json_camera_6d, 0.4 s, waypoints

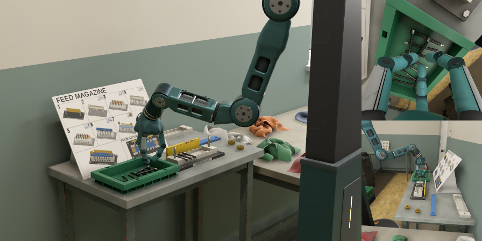R -108 126 1957, -2 95 30, 68 23 -70, 17, tips 0 -17 152, 15 8 152, -14 8 152. Base. Camera 707, 0 -96 -27
{"arm": {"position": [-0.108, 0.126, 1.957], "rotation": [0.736, -0.187, 0.650, 0.676, 0.234, -0.698], "gripper": 0.017, "thumb": [0.000, -0.017, 0.152], "index": [0.015, 0.008, 0.152], "middle": [-0.014, 0.008, 0.152]}, "base": [0.000, 0.000, 0.000]}

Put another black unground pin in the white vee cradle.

{"arm": {"position": [-0.112, 0.134, 1.954], "rotation": [0.735, -0.180, 0.654, 0.678, 0.235, -0.697], "gripper": 0.017, "thumb": [0.000, -0.016, 0.153], "index": [0.014, 0.008, 0.152], "middle": [-0.014, 0.008, 0.152]}, "base": [0.000, 0.000, -0.001]}
